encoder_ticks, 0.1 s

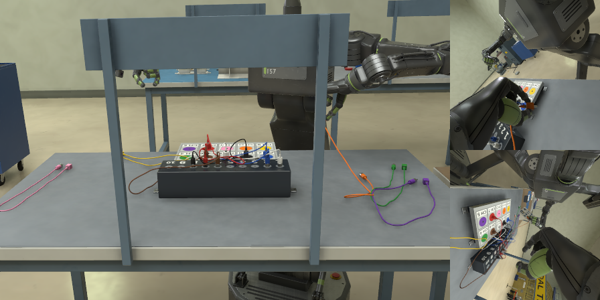R joints 90 92 -86 93 -24 83 27, 396 -367 271, 65 57 -51, -65 76 1, 13, tips 15 27 124, 15 66 125, 6 43 74, -10 40 66, -22 39 59. L joints 70 81 -73 125 137 -67 -75, 280 195 188, -5 -30 -95, 26 92 -30, 2, tips 14 -35 124, 21 -58 125, 7 -45 63, -10 -42 56, -22 -42 51. Torso joints 455. Base. Camera 1660 532 530, -85 -42 -31, -44 90 -2
3070,3092,1066,3104,1775,2994,2354,13,15,27,124,15,66,125,6,43,74,-10,40,66,-22,39,59,2844,2975,1221,3469,3609,1291,1197,2,14,-35,124,21,-58,125,7,-45,63,-10,-42,56,-22,-42,51,455,0,0,2048

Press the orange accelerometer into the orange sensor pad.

3070,3092,1066,3104,1776,2994,2354,13,15,27,124,15,66,125,6,44,74,-10,40,67,-22,39,59,2862,2886,1202,3530,3548,1394,1164,0,19,-57,115,20,-37,115,7,-45,63,-10,-43,56,-21,-41,51,455,0,0,2048
